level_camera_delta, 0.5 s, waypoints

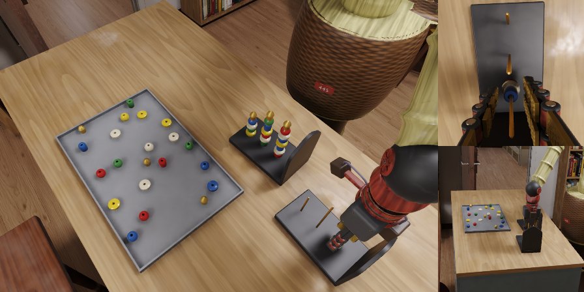R 242 592 178, 0 100 1, 80 -1 60, 35. Base. Camera 668, 0 83 55, 100 0 0

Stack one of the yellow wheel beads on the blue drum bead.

R495388503500499500500 B500500500
